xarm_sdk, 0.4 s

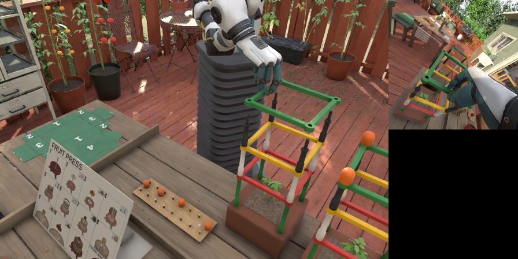R 697 -258 509, 14 7 -99, 88 46 16, 7, tips 14 35 125, 24 56 126, 6 57 126, -10 43 56, -22 41 51. Base. Camera 1276 -650 869, -76 26 -59, 32 95 0
arm.set_servo_cartesian([697.0, -257.9, 509.0, 170.9, 0.2, 117.5])
arm.set_gripper_position(61)
arm.move_thumb(14.4, 34.7, 124.5)
arm.move_index(24.2, 56.0, 126.2)
arm.move_middle(5.6, 57.2, 125.6)
arm.move_ring(-10.3, 42.9, 56.0)
arm.move_little(-22.0, 41.5, 50.7)
base.move(0.0, 0.0, 0.0)

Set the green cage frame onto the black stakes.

arm.set_servo_cartesian([696.7, -258.4, 501.3, 170.6, 0.3, 117.3])
arm.set_gripper_position(0)
arm.move_thumb(16.7, 51.5, 118.6)
arm.move_index(22.1, 46.0, 121.9)
arm.move_middle(5.2, 47.7, 120.8)
arm.move_ring(-10.6, 42.3, 55.8)
arm.move_little(-21.3, 40.7, 51.2)
base.move(0.2, 0.1, 0.0)
